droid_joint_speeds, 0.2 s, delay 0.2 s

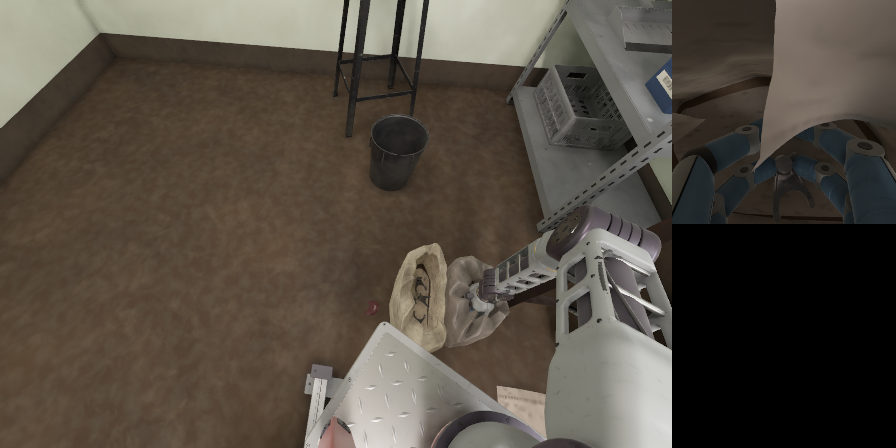R joints 0 105 72 68 -7 76, 794 -32 46, 9 -12 -99, -82 -58 -1, 14, tips 18 -15 147, 18 14 147, -18 15 145, -18 -14 144. Torso joints 135. Base. Camera 296 229 1089, 39 29 -87, 60 -80 0

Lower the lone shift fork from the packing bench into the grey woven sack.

[0.00, 0.00, 0.00, 0.00, 0.00, 0.00, 0.85, 0.000, -0.016, 0.000, 0.000, 0.023, 0.000, 0.000, 0.017, 0.002, 0.000, -0.019, 0.004, 0.000, 0.000, 0.000, 0.00]
